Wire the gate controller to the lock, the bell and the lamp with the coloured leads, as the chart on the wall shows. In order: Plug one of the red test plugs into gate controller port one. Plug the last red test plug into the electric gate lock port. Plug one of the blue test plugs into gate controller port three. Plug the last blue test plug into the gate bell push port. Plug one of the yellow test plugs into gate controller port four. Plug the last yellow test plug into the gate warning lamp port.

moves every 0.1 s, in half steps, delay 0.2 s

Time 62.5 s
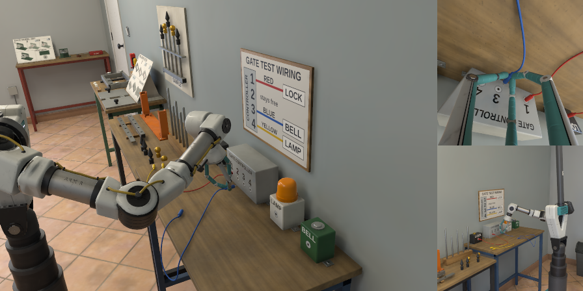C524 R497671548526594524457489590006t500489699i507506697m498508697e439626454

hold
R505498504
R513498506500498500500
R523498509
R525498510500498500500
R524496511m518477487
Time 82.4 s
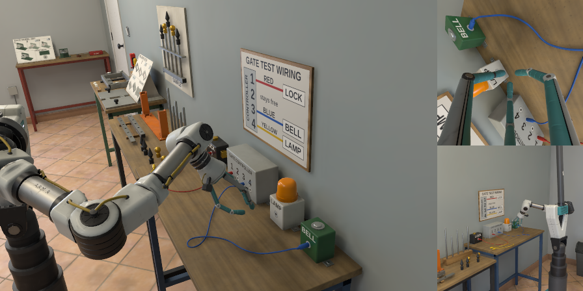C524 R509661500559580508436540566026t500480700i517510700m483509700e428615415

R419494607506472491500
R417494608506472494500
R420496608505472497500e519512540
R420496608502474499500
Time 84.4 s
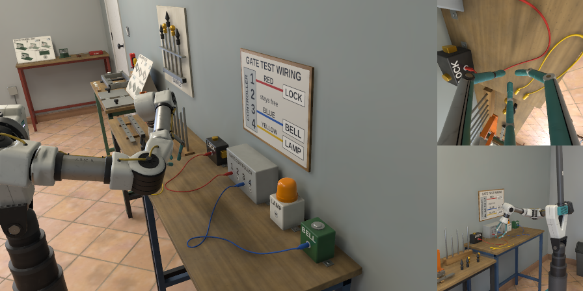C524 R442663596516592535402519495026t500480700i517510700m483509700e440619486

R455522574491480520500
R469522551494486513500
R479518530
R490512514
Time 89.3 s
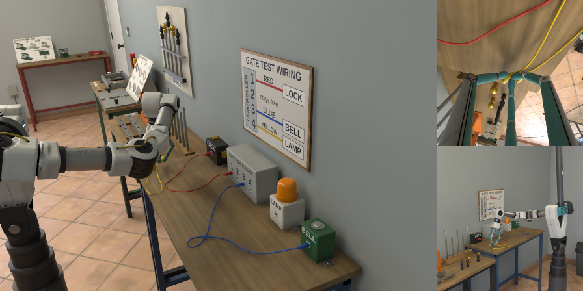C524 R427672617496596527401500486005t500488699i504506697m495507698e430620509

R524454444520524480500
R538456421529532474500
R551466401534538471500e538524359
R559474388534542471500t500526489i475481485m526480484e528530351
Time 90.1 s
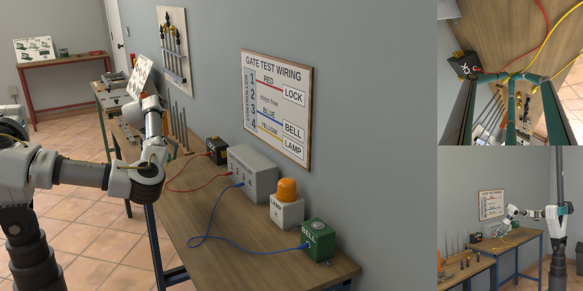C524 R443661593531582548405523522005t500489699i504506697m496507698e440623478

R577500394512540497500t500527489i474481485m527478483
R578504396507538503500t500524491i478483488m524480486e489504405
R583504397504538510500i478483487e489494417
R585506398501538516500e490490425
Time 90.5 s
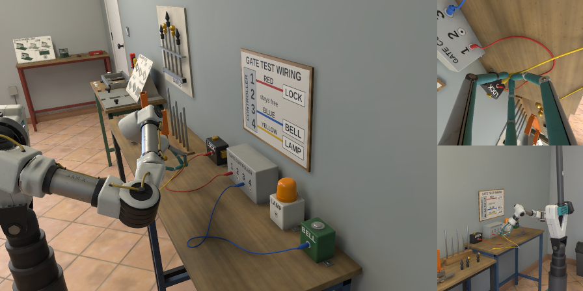C524 R457661574546575547414523546005t500489698i504506697m496507698e439627457

R588508401497538521500
R592512406494538528500
R597514410493538533500
R601516414492536536500
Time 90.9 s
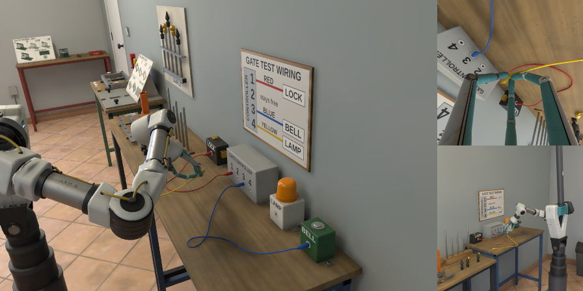C524 R472662556548580537425515564005t500489699i504506697m496507698e437626444

R602520425495534537500
R598524437494532535500
R586526459497526528500
R570522479497520521500
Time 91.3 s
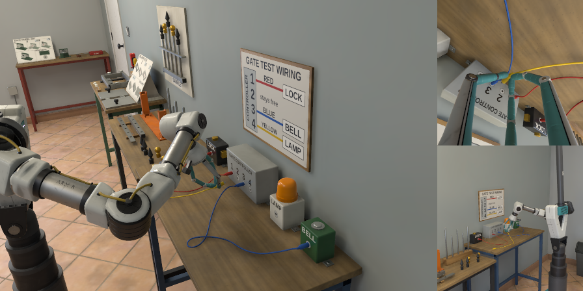C524 R489667541536590525438503578005t500489699i504506697m496507698e437624441

R547516496499512513500
R527508502
hold
R501500502t500525490m523479486
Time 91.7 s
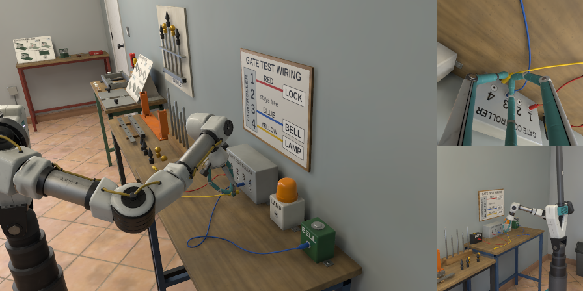C524 R500671537526594520447497585005t500489699i504506697m496507698e439623446

R498498501501500497500
hold
hold
hold
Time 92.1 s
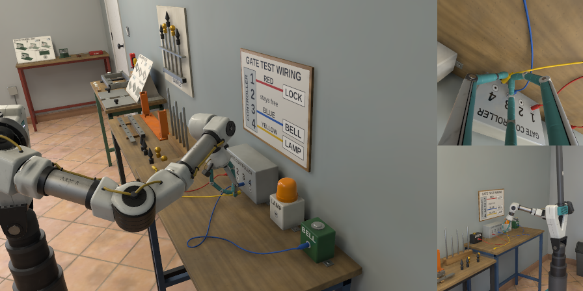C524 R501671537527594520447497585005t500489699i504506697m496506698e439623447

hold
R505498504
R515498505500498500500
R524498508
R527498509498496501500
R524498511
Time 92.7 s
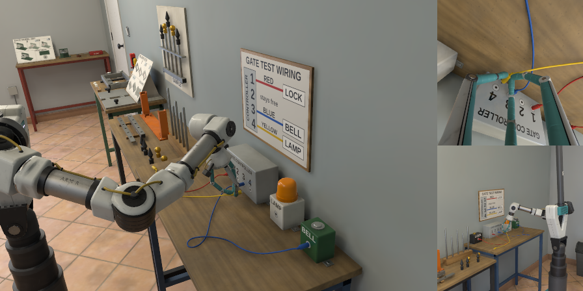C524 R502671537527594520447497585005t500489699i504506697m496506698e439623447

R522498512
R518496510
R515496509
R513496509501500497500
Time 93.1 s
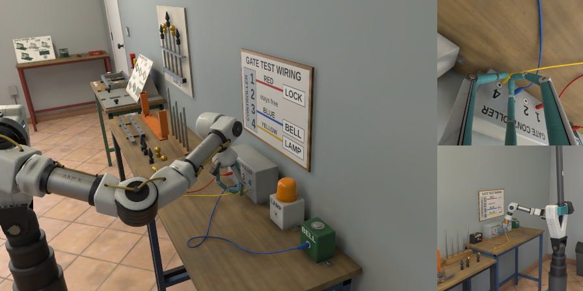C524 R507672539526595520446497584005t500489699i504506697m496506698e440621451

R514496507502502496500t500526489i476482486m525477484
R514494507t500530487i472480483m528475481
R514494507503500493500t500533485i467478479m533476478
R514492507t500534484i465477478m535475477
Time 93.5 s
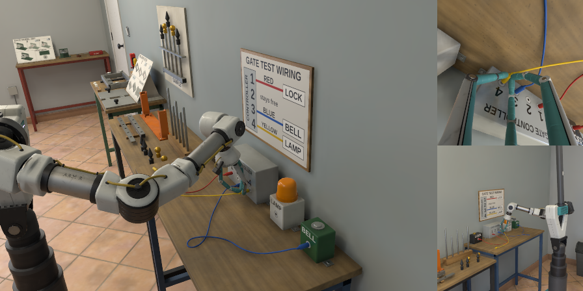C524 R509672540526594520446497584004t500489699i504506697m496506698e441621453

R513492509503500493500
R509494511t500533485
R505496511
R505500508
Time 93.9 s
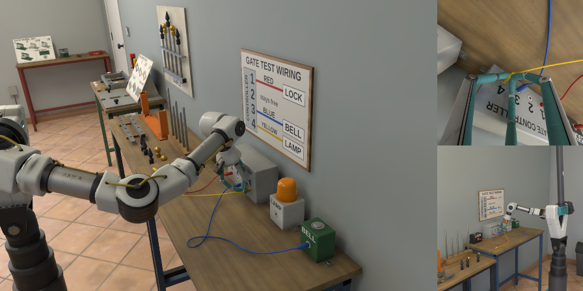C524 R510671540528594521446497584004t500490698i504506697m497507697e441621453

R506500506
hold
R506498506
R506498506501500497500
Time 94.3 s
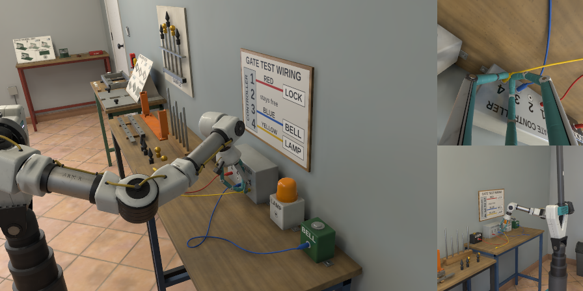C524 R510671540529593521446497584004t500490698i505506697m497507697e441621453

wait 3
Rt500532486i464477477
hold
hold
R502498503
R499498503500500500500t500524490i472482484m526480484
R498498501t500508497i490494496m509493496
Rt500499500i501500500m500501500
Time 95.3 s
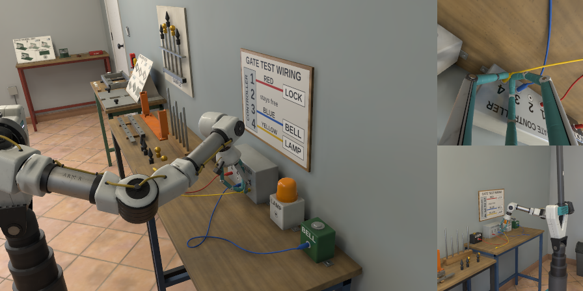C524 R510671540529593521446498584004t500490698i505506697m497507697e441621453

Rt500499500i501500500m499501500
Rt500499500i501500500m499501500
R497500502t500499500i501500500m499501500
Rt500495500i505502500m494502500
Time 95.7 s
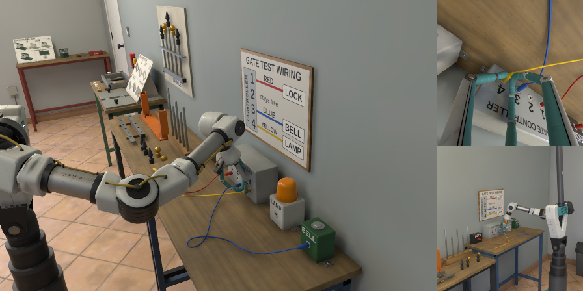C524 R510671540529594521446498584009t500487698i507508697m495508698e441621452

Rt500493500i509502501m491502500
Rt500494501i509502502m491501501
Rt500499501i508501502m493500501
Ri508501503m492500502
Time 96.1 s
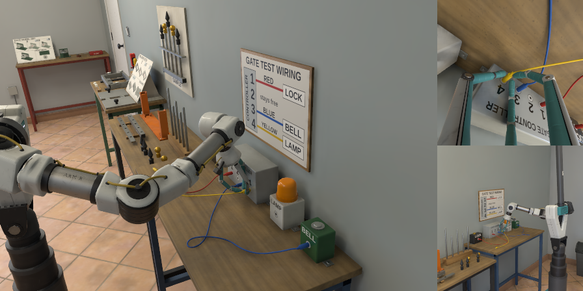C524 R510671540529593521446498584019t500481698i511509697m491510698e441621452

Ri508501502m490500502
R497496499i508502502m489500502
R494492499i508502502m489499502
R488488500i509501502m488499502
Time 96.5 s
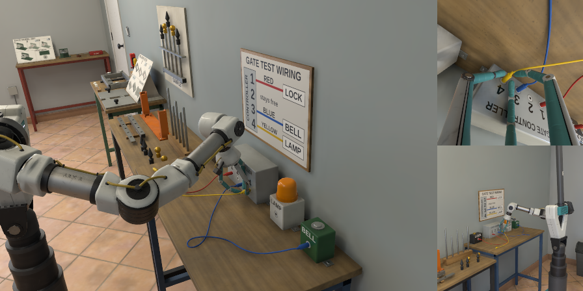C524 R510671540529593521446498584021t500481699i514509699m489510698e440621452

R474478505500500500500i508501502m488499502
R455468512500494496500
R429462526499482484500
R407464540499468472500i497499499m503501499
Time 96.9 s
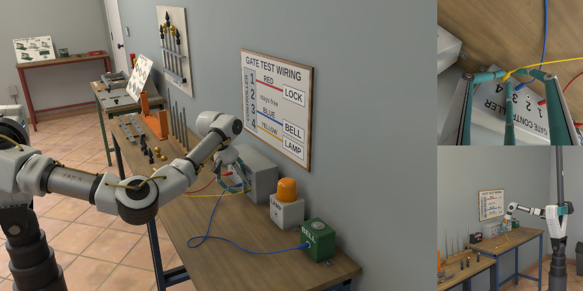C524 R508669540529593521446498584031t500481699i521511701m478509700e440621451

R391470556498458463500i495499499m506501499
R384474567497452459500i495499499m506500499
R382480575497450459500
R381484581497448459500m502500500
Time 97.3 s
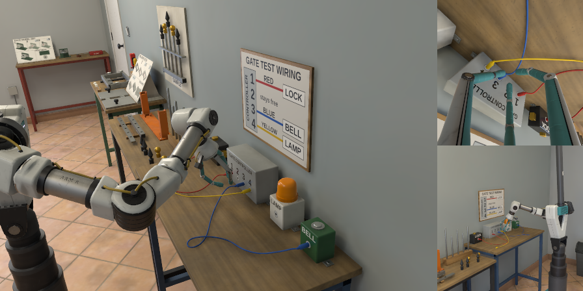C524 R494663548540588527432509573029t500481699i519510700m480510700e439622446

R384490582496450464500e500506512
R386492585494450468500e505502526
R390494587491450475500e509496540
R392496588487448480500
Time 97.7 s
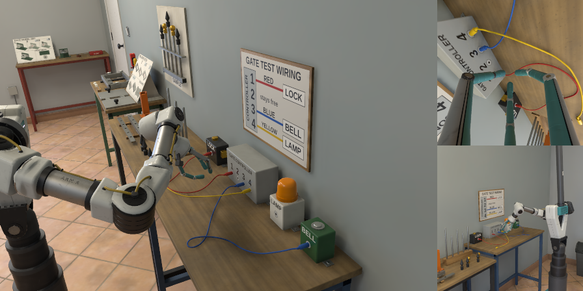C524 R475660562550578539418528550026t500481699i517510700m483510700e439624446

R396496590484448489500
R396498590479448497500
R400500592473446506500
R401502594468444513500
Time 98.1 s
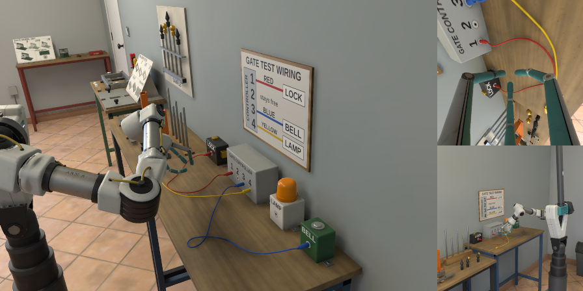C524 R457660577545576547411540521026t500481699i517510700m483510700e440622455

R407504595466442522500
R410508593464440530500
R417514589463442535500
R425518583465444539500
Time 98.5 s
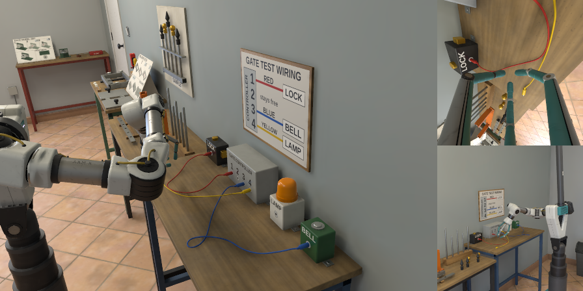C524 R439661593523587543407533484026t500481699i517510700m483510700e442618474

R437526571472452534500
R451530557478462528500
R469526534487478518500
R482518516
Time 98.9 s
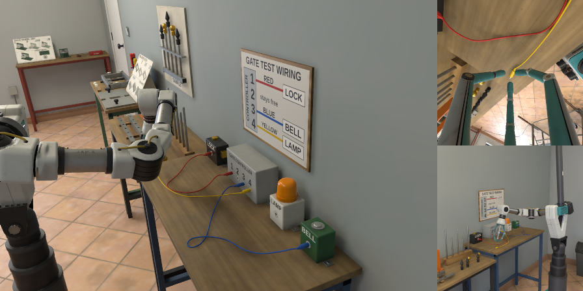C524 R425666605492596528413507451026t500481699i517510700m483510700e437616497

R493510504
hold
R498500501
hold
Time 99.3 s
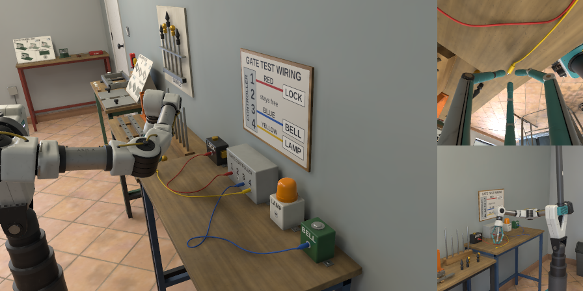C524 R421669608485596523417500445026t500481699i517510700m483510700e434617504

hold
R497502499500498500500
R498510497
R498524497500494500500
R498538497500492500500
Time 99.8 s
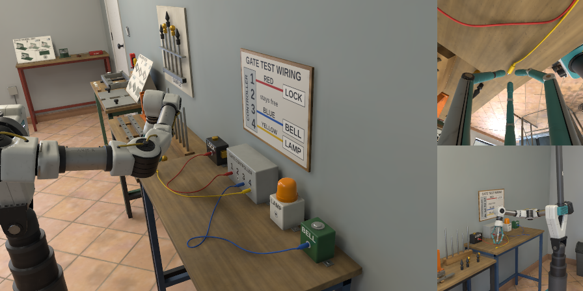C524 R421669608485596523417500444026t500481699i517510700m483510700e434617504

R499548498
R497550499
R497538499
R498524501
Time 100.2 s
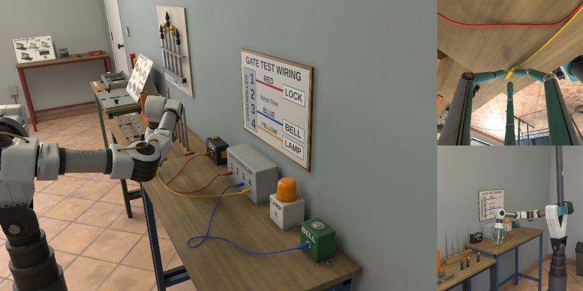C524 R422676607484596522419500441026t500481699i517510700m483510700e434620503

R498512501
hold
Rt500505500i499499502m505497500
hold
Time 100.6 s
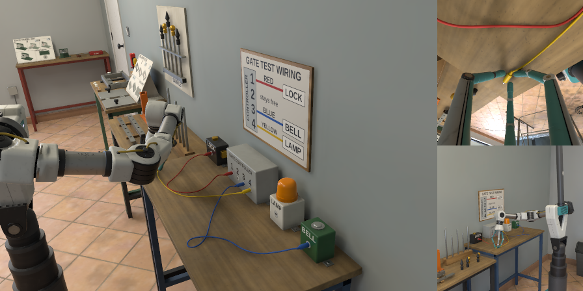C524 R422679607484596522419500441024t500481699i513509698m483510700e433622503

Rt500505500i500498502m505497500
Rt500505500i500498502m505497500
Rt500499500i500498502m500499500
Rt500502499i502500501m503498499
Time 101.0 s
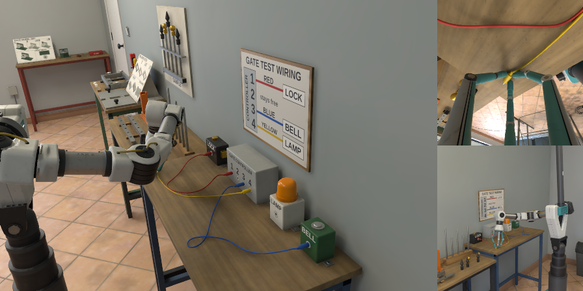C524 R422679607484596522419500441015t500486700i510507698m488508700e433622503

Rt500509497i495495498m511493495
Rt500516495i488491495m519489492
R497506502t500519493i482488492m520486490
Rt500519493i483488492m514486493
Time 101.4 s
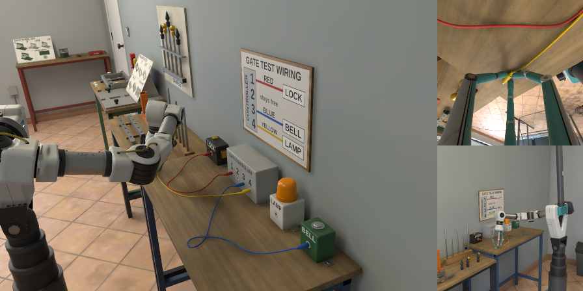C524 R422680607484596522419500441010t500487699i508506697m492507699e433622503

R496502500t500518493m511486494
R496494500t500517494i484487492
R497484502m510485494
R497474502
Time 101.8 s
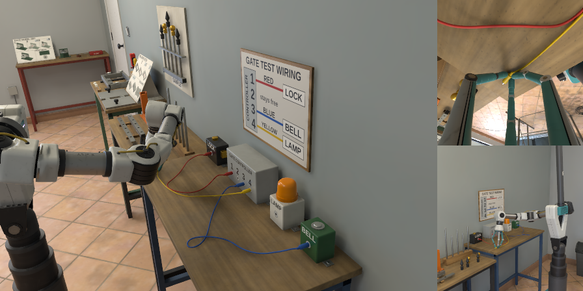C524 R422680607484596523419500441007t500488699i507506697m496506697e433622503

R497466502t500512496i492490496m504489497
R497468499i493490496
R498472501t500514495
R498480501i493490496
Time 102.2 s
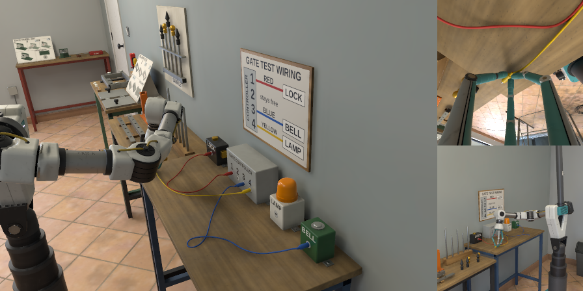C524 R421676607484596522419500441007t500487699i506505697m494505698e433621503

hold
Rt500515495m504490497
R497496499
hold
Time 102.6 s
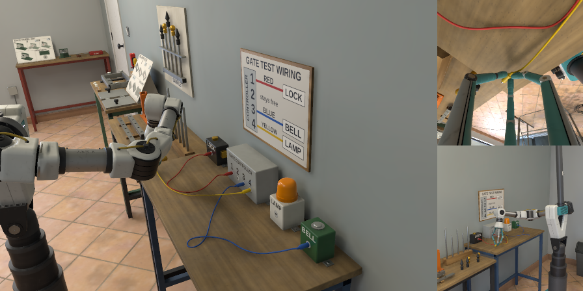C524 R422673607484596522419500441007t500486699i506505697m494505698e434619503

Rt501516494i494489496m503489497
R497498502
hold
Rt500513496i491493496m512492495
hold
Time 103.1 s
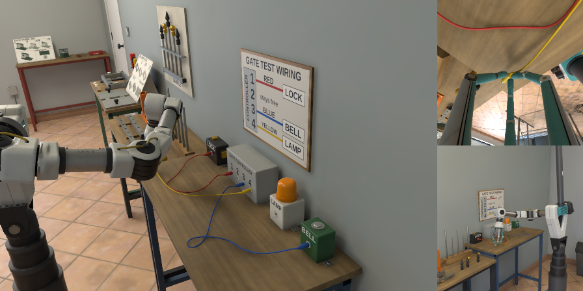C524 R421673607484596522419500441007t500487699i506505697m494505698e434619503

R498500501
hold
hold
R498494501t500520493i483488492m518486491
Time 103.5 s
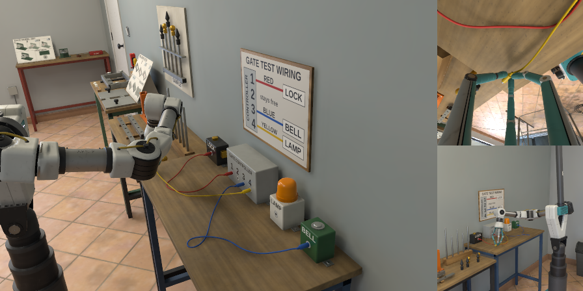C524 R421673607484596522419500441007t500487699i506506697m495506698e434618503

R499486498501502497500t500525490i477484487m524483486
R505472485503508493500i476484487m524483486
R516462469507514486500m524482486
R530458443512526478500
R543460418518534472500
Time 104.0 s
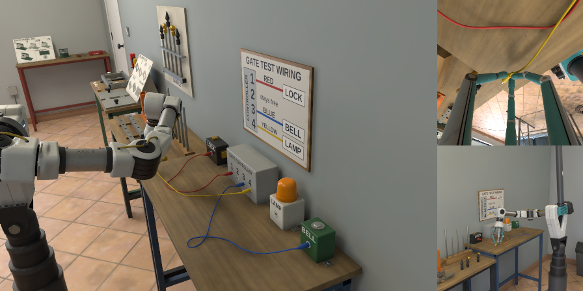C524 R422671607485596523418501442006t500488699i505506697m497506697e434618502

R552466400522542467500
R560472390525544465500t500528488i473481484m527479483
R564480385524546468500t500531486i469479481m530477480
R567488386525546472500t500534484i465477478m534475477
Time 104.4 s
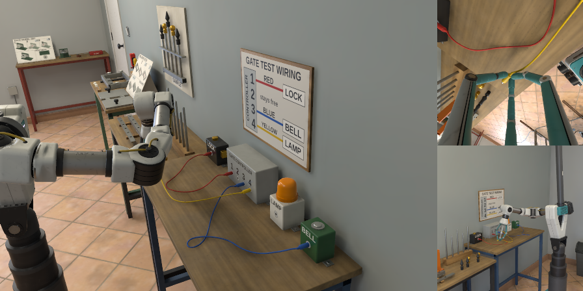C524 R430665595505594533411519459005t500488699i505506697m497506697e441615486

R570492386523546476500
R571496388520544480500i466477479m534474477
R572496390518542484500t500533485
R575498390517542489500
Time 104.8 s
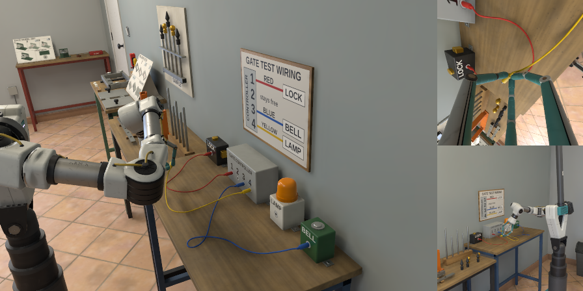C524 R444661576531585542409539488005t500489698i505506697m497506697e443616461

R575500390513540494500t500530487i470478482m531476480
R578502391511540498500t500523491i478483488m523480486
R579502393508540502500
R582502395505542504500
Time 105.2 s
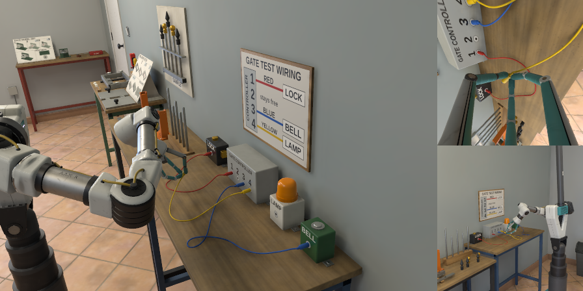C524 R458661557548578541412546515005t500489698i505506697m497506697e439618441

R583504397504542510500e474488429
R585506398501540513500
R587504399499540517500
R588506401497540518500
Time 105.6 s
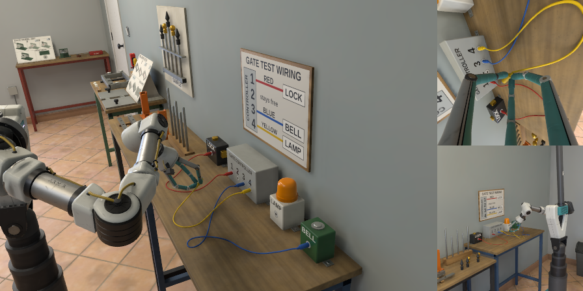C524 R472662538554578532418542538005t500488698i505506697m497506697e434618427

R591508401497542521500
R593510405497542521500
R597512407495542522500
R599516413495542522500
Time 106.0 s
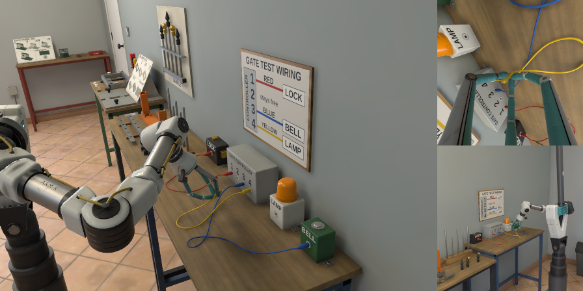C524 R488664520552584519425534556005t500488698i505506697m496506697e431616420

R600518422497542521500
R594520435497538518500m522479486
R584522453497532514500
R569520475496524509500t500527489i474480484m526477483
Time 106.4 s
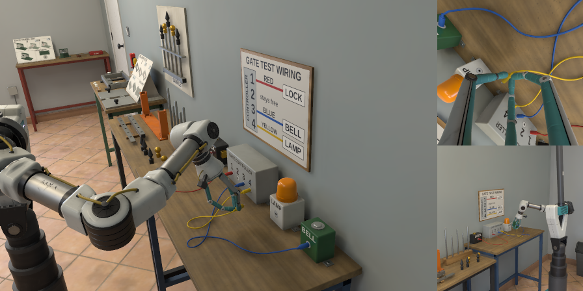C524 R504667504542590505437525573005t500488698i505506697m496506697e432615422

R547516491t500525490i476482486m524478485
R526508500
R510502501t500523491i478483488m522479486
hold
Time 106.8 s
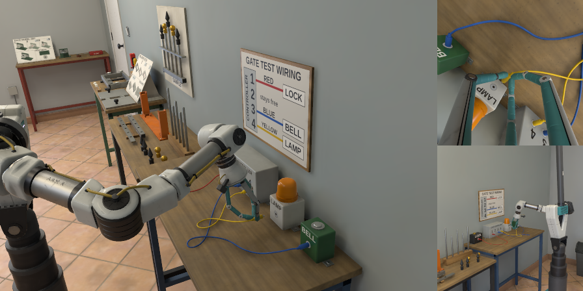C524 R517671497535594498447522582005t500488698i505506697m496506697e436614429

R498498501
hold
hold
hold
hold
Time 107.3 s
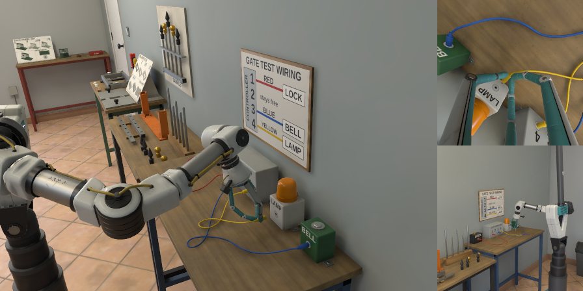C524 R519672497536593497447523582005t500488698i505506697m496506697e436614430

hold
hold
R498496501
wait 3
R505496504
R513496506500498500500
R520496509500496500500
R523496509
R524496511
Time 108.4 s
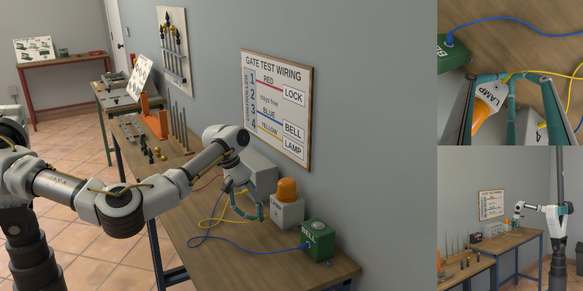C524 R520672497536593498447522582005t500488698i505506697m496506697e437614431

R522496512500498500500i478482487m522478486
R518496510
R514496507
R513496509501500497500
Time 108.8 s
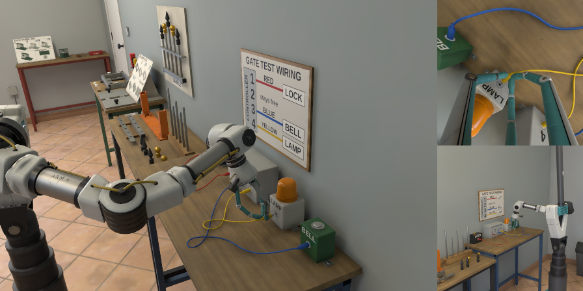C524 R524672499536593498446522581005t500488698i505506697m496506697e438614434

R513496509501500494500
R513494509t500527488i473480484m524476483
R513494509501498494500t500531486i469478481m528474480
R511492510503498493500t500534485i465477478m531472478
